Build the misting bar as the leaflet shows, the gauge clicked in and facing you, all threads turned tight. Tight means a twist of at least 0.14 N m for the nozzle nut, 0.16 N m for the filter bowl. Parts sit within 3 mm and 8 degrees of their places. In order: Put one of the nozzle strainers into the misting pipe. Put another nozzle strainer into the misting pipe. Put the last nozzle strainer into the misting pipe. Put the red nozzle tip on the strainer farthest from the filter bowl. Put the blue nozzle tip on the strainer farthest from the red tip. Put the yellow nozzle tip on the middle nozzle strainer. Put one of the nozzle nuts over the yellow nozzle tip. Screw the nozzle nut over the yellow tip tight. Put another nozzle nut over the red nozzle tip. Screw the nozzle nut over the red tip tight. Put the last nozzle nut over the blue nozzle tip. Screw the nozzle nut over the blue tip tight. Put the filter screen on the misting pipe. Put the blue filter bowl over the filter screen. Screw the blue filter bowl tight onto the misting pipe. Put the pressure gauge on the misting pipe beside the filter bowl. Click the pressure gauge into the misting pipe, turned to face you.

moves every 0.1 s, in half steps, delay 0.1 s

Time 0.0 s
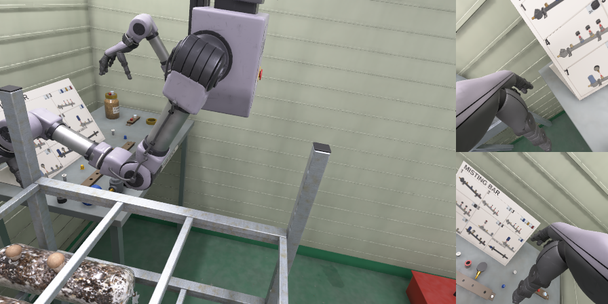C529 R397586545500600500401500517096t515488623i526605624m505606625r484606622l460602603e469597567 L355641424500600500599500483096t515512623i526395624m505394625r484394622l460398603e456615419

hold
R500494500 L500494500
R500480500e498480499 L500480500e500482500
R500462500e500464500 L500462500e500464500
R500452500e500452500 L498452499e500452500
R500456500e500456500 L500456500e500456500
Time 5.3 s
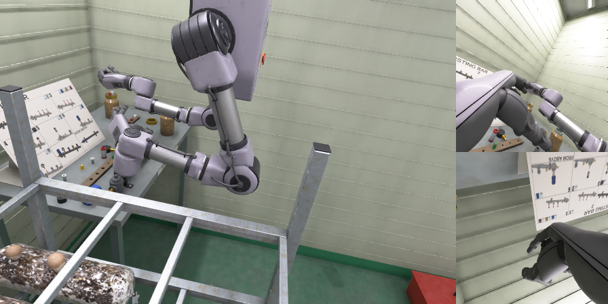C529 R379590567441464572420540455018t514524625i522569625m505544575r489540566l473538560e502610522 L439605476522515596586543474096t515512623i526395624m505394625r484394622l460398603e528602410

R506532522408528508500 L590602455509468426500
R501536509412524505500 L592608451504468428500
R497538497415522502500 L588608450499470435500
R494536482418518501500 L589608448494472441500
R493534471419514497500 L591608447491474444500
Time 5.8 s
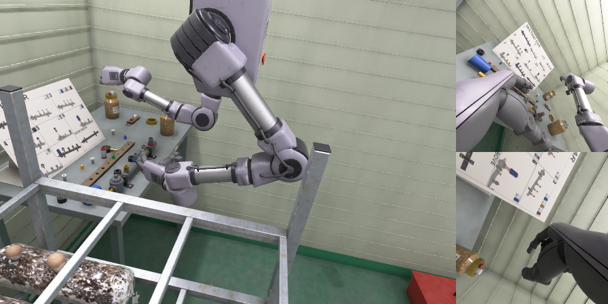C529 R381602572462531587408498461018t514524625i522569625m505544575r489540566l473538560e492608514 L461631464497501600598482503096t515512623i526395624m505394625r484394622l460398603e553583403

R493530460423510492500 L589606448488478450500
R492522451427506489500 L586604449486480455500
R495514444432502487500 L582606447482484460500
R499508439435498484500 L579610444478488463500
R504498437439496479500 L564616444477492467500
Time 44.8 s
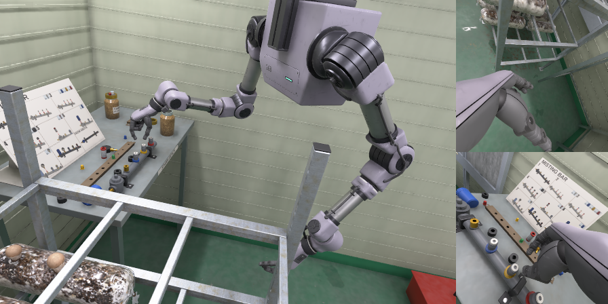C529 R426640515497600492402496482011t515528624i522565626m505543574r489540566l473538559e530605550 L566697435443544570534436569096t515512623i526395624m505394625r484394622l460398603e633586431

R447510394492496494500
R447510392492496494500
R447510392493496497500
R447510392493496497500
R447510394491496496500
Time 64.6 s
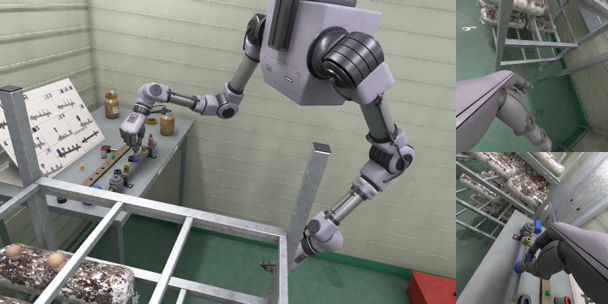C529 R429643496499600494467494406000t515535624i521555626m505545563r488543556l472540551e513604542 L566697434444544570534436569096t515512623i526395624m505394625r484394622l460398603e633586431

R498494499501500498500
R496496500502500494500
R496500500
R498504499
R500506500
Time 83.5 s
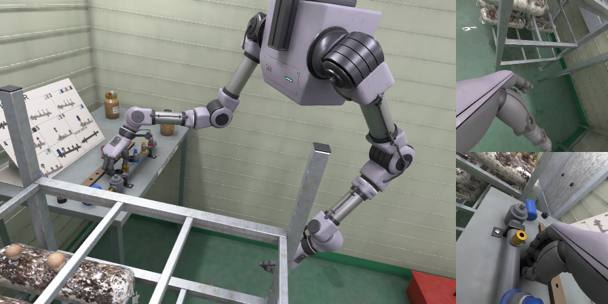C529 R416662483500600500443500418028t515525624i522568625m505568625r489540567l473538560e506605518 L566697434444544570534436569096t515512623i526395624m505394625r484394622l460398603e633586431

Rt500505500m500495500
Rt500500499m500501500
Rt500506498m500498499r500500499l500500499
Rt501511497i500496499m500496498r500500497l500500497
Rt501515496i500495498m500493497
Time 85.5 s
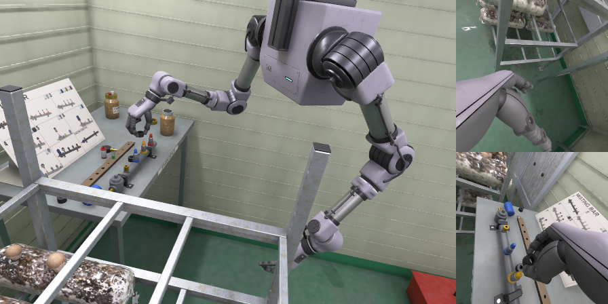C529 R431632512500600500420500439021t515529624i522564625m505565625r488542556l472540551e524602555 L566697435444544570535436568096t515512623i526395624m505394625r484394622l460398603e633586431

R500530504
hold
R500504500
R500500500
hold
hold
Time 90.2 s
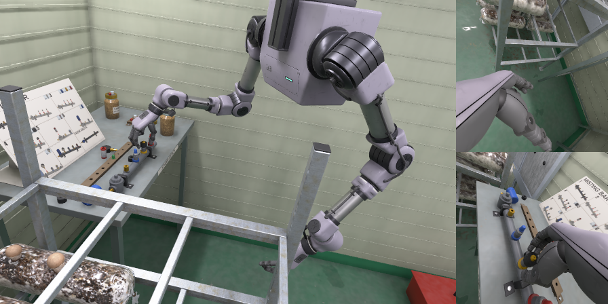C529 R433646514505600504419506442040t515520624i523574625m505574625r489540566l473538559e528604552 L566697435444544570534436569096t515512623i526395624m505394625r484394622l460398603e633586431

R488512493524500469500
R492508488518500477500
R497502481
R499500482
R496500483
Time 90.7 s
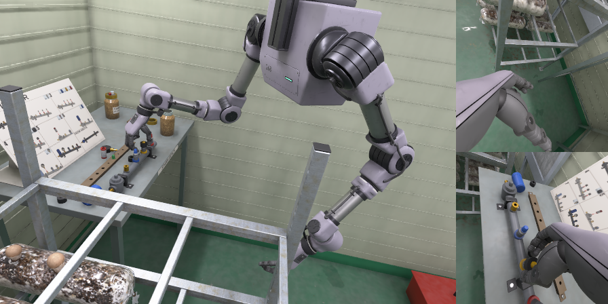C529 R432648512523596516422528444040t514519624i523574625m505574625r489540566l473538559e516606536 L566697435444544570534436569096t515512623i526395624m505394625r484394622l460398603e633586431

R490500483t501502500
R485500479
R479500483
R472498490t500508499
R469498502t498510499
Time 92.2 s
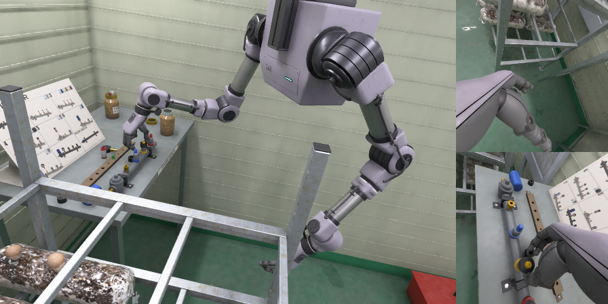C529 R430648513522596517422528444043t509516624i523574625m505574625r489540566l473538559e514606536 L566697435444544570534436569096t515512623i526395624m505394625r484394622l460398603e633586431

R502500475t506500501
R489500478t504503500
R481500483t503505500
R475498492t501507500
R471498501t499510500
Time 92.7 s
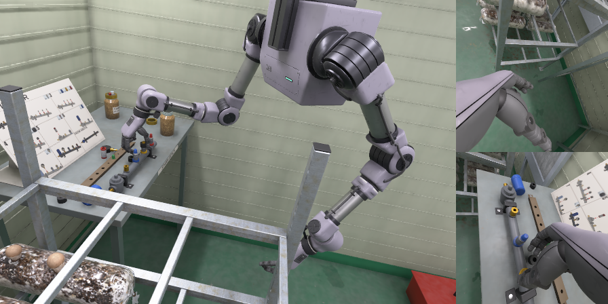C529 R429649507523596516422528444049t518510625i523574625m505574625r489540566l473538559e514607530 L566697434444544570534436569096t515512623i526395624m505394625r484394622l460398603e633586431

R473498513t496512499
R477498525t494513499
R488498534t492509499
R499500539t489505500
R514504534t488495501
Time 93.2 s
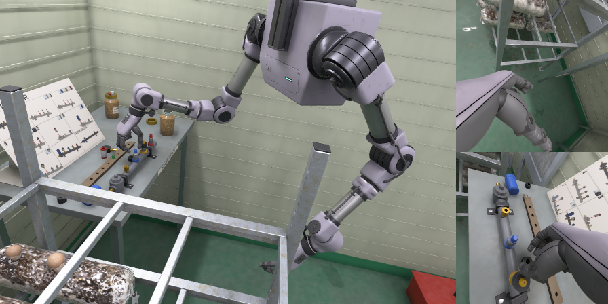C529 R424648510522596516421527444027t522532623i523574625m505574625r489540566l473538559e510605531 L566697434443544570534436569096t515512623i526395624m505394625r484394622l460398603e633586431

R528508522t489488501
R535508510t492483502
R536508497t497480502
R528504484t501484502
R515502474t505491501
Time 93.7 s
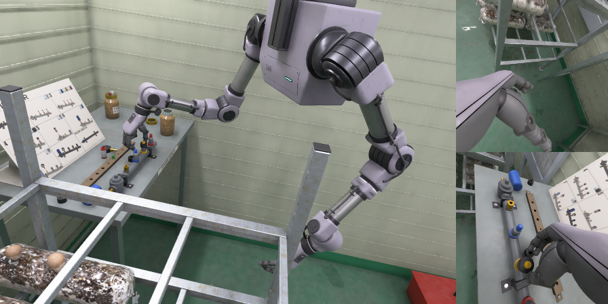C529 R429648513522596517422528444041t506518623i523574625m505574625r489540566l473538559e514606536 L566697435444544570534436569096t515512623i526395624m505394625r484394622l460398603e633586431

R502500475t507497501
R490500476t507501501
R481500483t506504501
R474500489t504508500
R471498501t502512500
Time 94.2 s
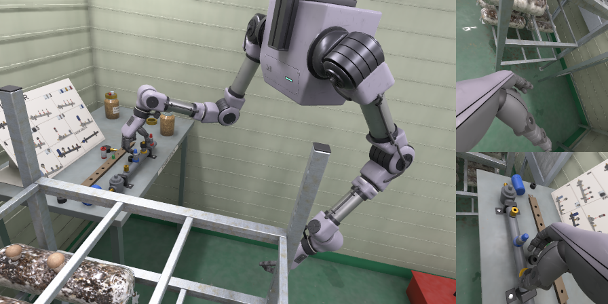C529 R429649507523596516422528444052t516507625i523574625m505574625r489540566l473538559e514607530 L566697434444544570534436569096t515512623i526395624m505394625r484394622l460398603e633586431

R471498512t499515499
R477498525t496517499
R484498533t490516498
R491498531t486510499
R496502524t484501500
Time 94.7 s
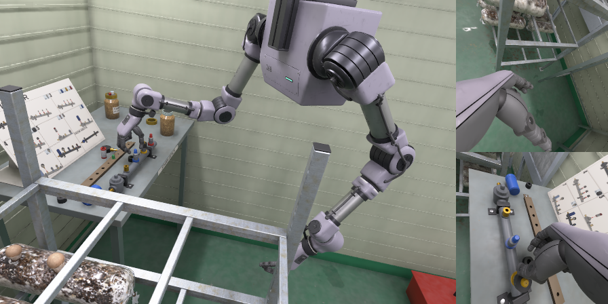C529 R424648509522596516421527445028t525531622i523574625m505574625r489540566l473538559e510605531 L566697434444544570534436569096t515512623i526395624m505394625r484394622l460398603e633586431

Rt489493501
Rt493490501
Rt496488502
R506502507t499487502
R513502512t502488502
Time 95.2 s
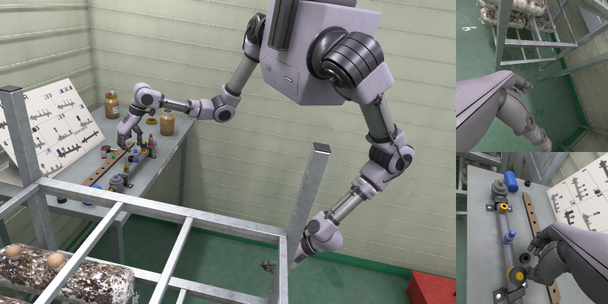C529 R424648511522596516422528444032t509527623i523574625m505574625r489540566l473538559e509605533 L566697434444544570534436569096t515512623i526395624m505394625r484394622l460398603e633586431

R522502515t504488501
R530504512t505489501
R530502500t507492501
R527502487t507496501
R517500481t505500500
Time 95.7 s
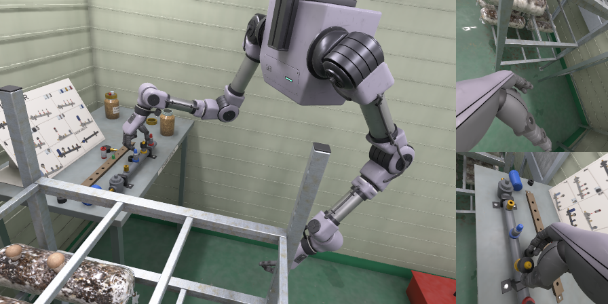C529 R429649513522596516422528444046t513513625i523574625m505574625r489540566l473538559e514605536 L566697435444544570534436569096t515512623i526395624m505394625r484394622l460398603e633586431

R507500477t502504500
R497500475t499506499
R485500479t498506500
R478500485
R470500494t498507499
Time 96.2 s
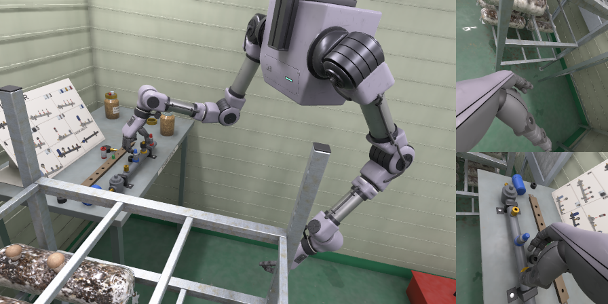C529 R430649507523596516422528444046t517513625i523574625m505574625r489540566l473538559e515607530 L566697434444544570534436569096t515512623i526395624m505394625r484394622l460398603e633586431

R466500508t497510499
R471498523t495511499
R480498533t492508499
R495500539t490502500
R510502534t492495500
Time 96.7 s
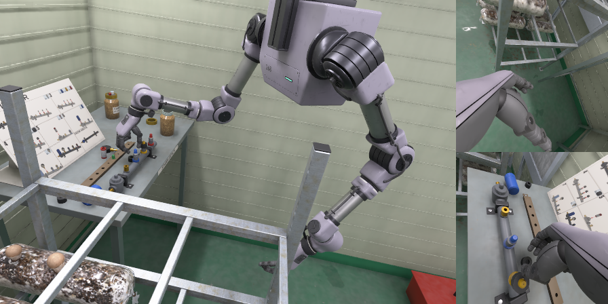C529 R423649509522596516422528444029t517530623i523574625m505574625r489540566l473538559e509605530 L566697434443544570534436569096t515512623i526395624m505394625r484394622l460398603e633586431

R524504525t494491501
R533504516t497488501
R534504501t500488502
R531504489t504489502
R520502478t506493501
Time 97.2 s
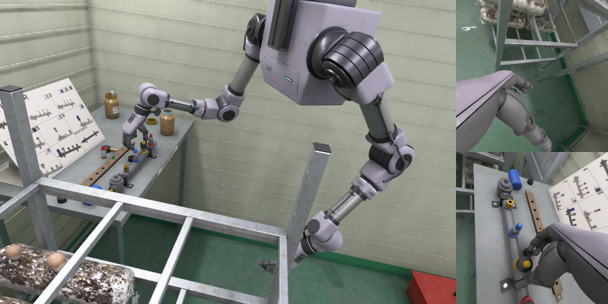C529 R429649514522596517422528444040t508519624i523574625m505574625r489540566l473538559e514605537 L566697435444544570534436569096t515512623i526395624m505394625r484394622l460398603e633586431

R507500473t506497501
R494500472t505500500
R486500477t503503500
R476500486t502505500
R470500494t500507500
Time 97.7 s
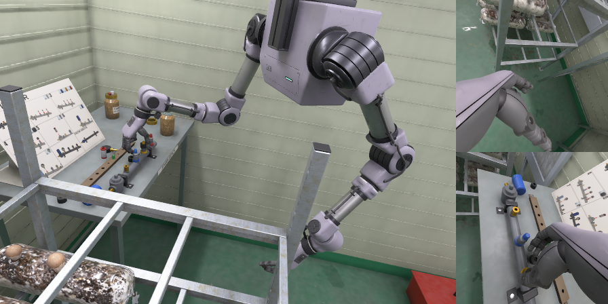C529 R429649507523596516422528444047t517512625i523574625m505574625r489540566l473538559e515607530 L566697434444544570534436569096t515512623i526395624m505394625r484394622l460398603e633586431

R471498507t498509499
R471496518t496513499
R478496532t494513499
R487496538t491513499
R498496540t486513499
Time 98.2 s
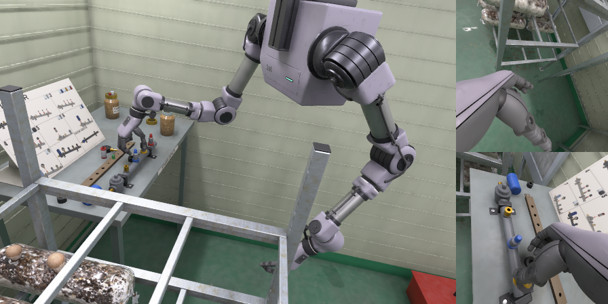C529 R425650508523596515421528445044t530515624i523574625m505574625r489540566l473538559e510605530 L567697434444545570534436569096t515512623i526395624m505394625r484394622l460398603e633586431

R507498540t482511499
R513498531502496501500t478507499
R518500525t476502499
R518502514t475496500
R516504509t478490501
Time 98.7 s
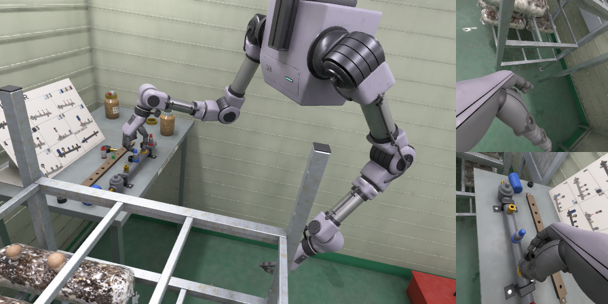C529 R430649511523596515421528445027t526532622i523574625m505574625r489540566l473538559e514606535 L566697434444545570534436569096t515512623i526395624m505394625r484394622l460398603e633586431

R509502515t480492500
R505498519497492503500t487497499
R508492518486474514500t494499499
R513488512476458522500t506499501
R512486507472452525500t511500501
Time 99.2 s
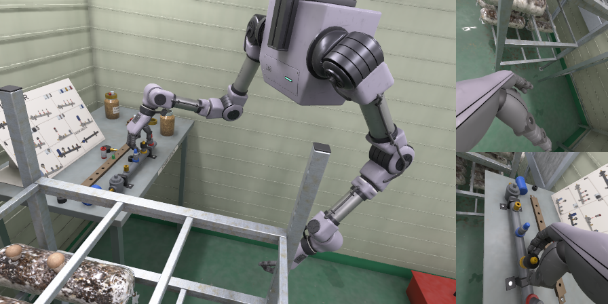C529 R432648514515598513427519434039t503520623i523574625m505574625r489540566l473538559e518605542 L566697434444544570535436569096t515512623i526395624m505394625r484394622l460398603e633586431

R507488503476460522500t510500501
R504492502483476515500
Rt502500500
R500500500497498501500
hold
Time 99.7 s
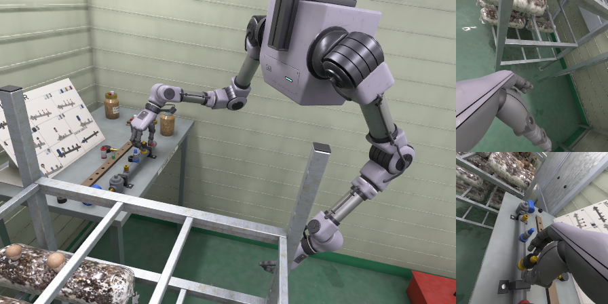C529 R433646514500600500443500418040t514520624i523574625m505574625r489540566l473538559e522600559 L566697434444544570534436569096t515512623i526395624m505394625r484394622l460398603e633586431

hold
Rt501501500i500498500m500499500
Rt501504500i500496500m500496500
Ri500496500
Rt500504500i500496500m500496500
Rt500503500i500496500m500496500
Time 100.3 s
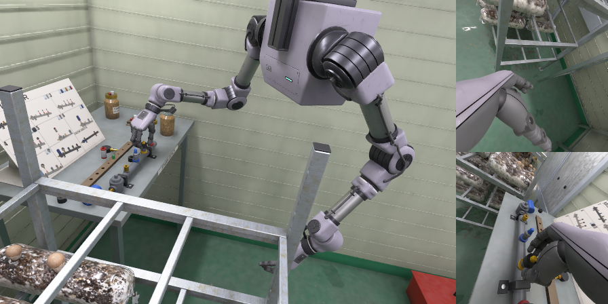C529 R433646514500600500443500418033t515523624i523570625m505570625r489540566l473538559e522599559 L566697434444544570534436569096t515512623i526395624m505394625r484394622l460398603e633586431

Rt500503500i500496500m500496500
Rt500503500i500496500m500496500
Rt500503500i500496500m500501500
Rt500503500i500496500m500501500
R502502501t500503500i500495500
Rt500504500i500501500
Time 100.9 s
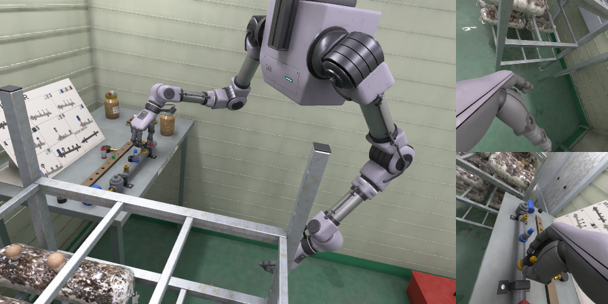C529 R433646514500600500443500418024t515527624i522565626m505568625r489540566l473538559e522599559 L566697434444544570534436569096t515512623i526395624m505394625r484394622l460398603e633586431

Rt500507499i500496499m500496499
Rt502520493i499489496m500490496r500500497l500500498
R500500500t503529488i499482494m500485494
R500500500500502500500t503522491i499486495m500489495r500500497l500500497
R498500499500512500500t503522492i499485495m500488496r500500497
R498500499500522500500l500500498
R500500500500528500500t503523492r500500497l500500498
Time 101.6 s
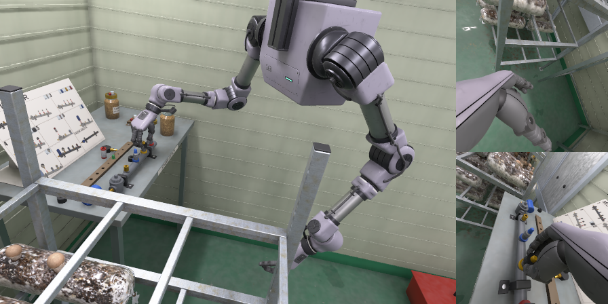C529 R433647514500600500441500419020t515530623i522564625m505566624r489541562l473538556e523600559 L566697434444544570534436569096t515512623i526395624m505394625r484394622l460398603e633586431

R500500500500530500500r500500497l500500498
R500500500502530501500
R500500500502528501500r500501497l500501498
R499500502500528500500
R499500502500530500500
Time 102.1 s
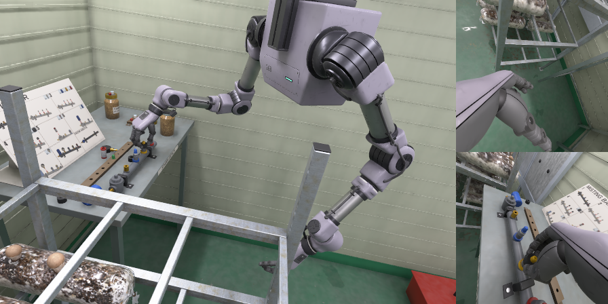C529 R433647514500600500422500437020t515530624i522563625m505566625r488541558l473538554e528603554 L566697434444544570534436569096t515512623i526395624m505394625r484394622l460398603e633586431

R499500502500530500500r500501499l500501498
R499500502502528501500t503527490i499484495m500487495
R499500502502528501500t503523492i499486496m500489496r500501499
R499500502502528501500t503525491i499485495m500488496l500501499
R499500502500530500500t503523492m500489496
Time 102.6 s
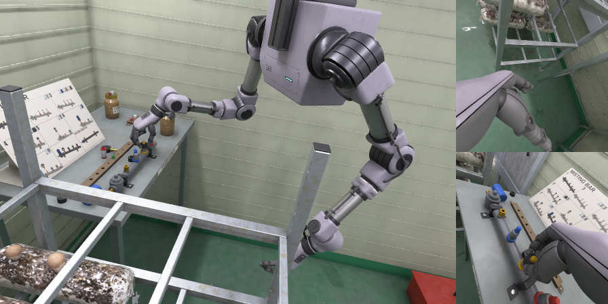C529 R433647514500600500409500459019t515530624i522563625m505566625r488542556l472539551e532606547 L566697434444544570534436569096t515512623i526395624m505394625r484394622l460398603e633586431

R499500502501530498500t503527490i499484494m500487495
R499500502501530498500t503525491m500488495
R499500502502528501500t504528489i499483494m500486494
R501500503502528501500t504532486i498481493m500485493
R501500503502528501500t505533485m500484493
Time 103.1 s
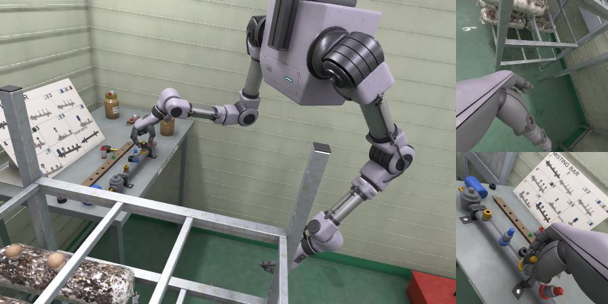C529 R433647514500600500401500485019t515530624i522563625m505565625r488543556l472540551e535608538 L566697434444544570534436569096t515512623i526395624m505394625r484394622l460398603e633586431

R499500502500528500500
R499500502501530498500i498480492
R499500502501530498500
R501500503502528501500
R501500503502528501500
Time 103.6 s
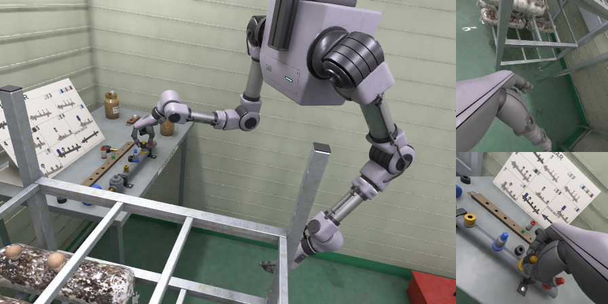C529 R433647514500600500401500511019t516531624i522563625m505565625r488543556l472540551e536610529 L566697434444544570534436569096t515512623i526395624m505394625r484394622l460398603e633586431

R501500503500528500500
R500500504501528498500
R501500503501530498500
R501500503501530498500
R501500503500528500500
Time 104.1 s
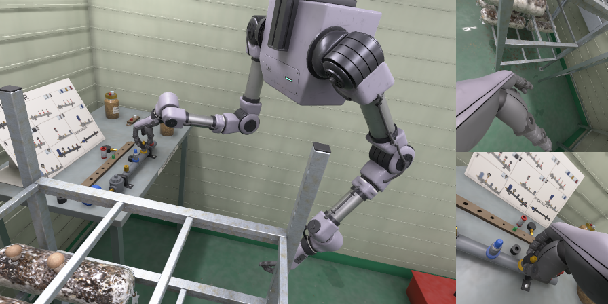C529 R433647514500600500407500536019t516531624i522563625m505565625r488543556l472540551e535610521 L566697434443544570534436569096t515512623i526395624m505394625r484394622l460398603e633586431

R501500503500528500500
R501500503502528501500
R501500503501530498500
R501500503501530498500t503533485
R500500504501528498500
